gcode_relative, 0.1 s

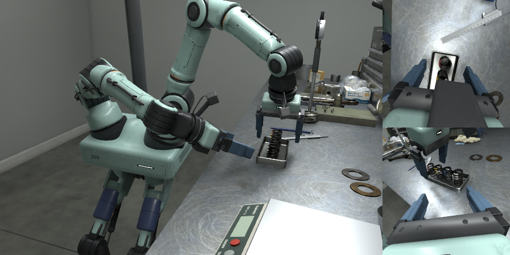R 183 437 45, -59 70 -39, 77 64 0, 94. L 58 529 46, -33 2 -94, 1 100 2, 94. Camera 946 559 337, -90 -29 -31, -32 95 4

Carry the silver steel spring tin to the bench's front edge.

T2 G91 G1 X-2.1 Y-0.3 Z-5.0
